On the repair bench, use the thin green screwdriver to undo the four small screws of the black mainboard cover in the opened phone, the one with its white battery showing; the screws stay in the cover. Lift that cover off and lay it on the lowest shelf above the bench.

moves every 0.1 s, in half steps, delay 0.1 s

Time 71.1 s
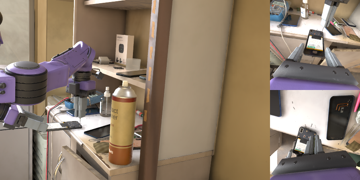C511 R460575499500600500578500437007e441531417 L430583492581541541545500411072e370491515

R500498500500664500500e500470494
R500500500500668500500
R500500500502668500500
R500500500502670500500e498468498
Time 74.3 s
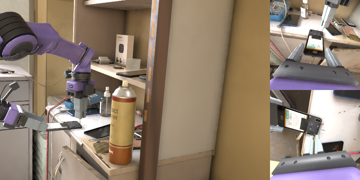C511 R460576499500600500558500581007e432506421 L430583492581541541545500411072e370491515

R500508500500450500500
R500508500500400500500e520522493
R500508500500358500500e526530491
R500510500498340500500e525536487
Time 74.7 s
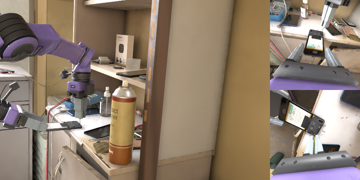C511 R460576499501600500524499597007e434507420 L430583492581541541545500411072e370491515

R500510500498332500500e523536489
R500510500498330500500e522536493
R500510500498330500500e522538491
R500510500498330500500e520538491
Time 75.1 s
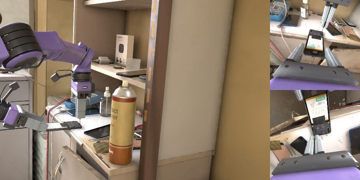C511 R460576499501600501440500580007e437512419 L430583492581541541545500411072e370491515

R500510500498330500500e518538493
R500510498498330500500e516536493
R500508498498330500500e514536495
R500508498498330500500e514540495
